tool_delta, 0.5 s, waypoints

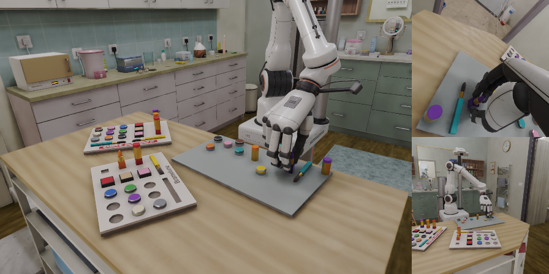R 221 379 673, 0 100 1, -79 0 -62, 24, tips 22 44 176, 34 89 178, 9 89 178, -14 57 93, -31 56 84. Base. Camera 421, -1 40 91, 100 3 0

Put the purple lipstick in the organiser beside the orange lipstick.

R500500505500500500490t500507500i499495500m500496500r500500499l500500500
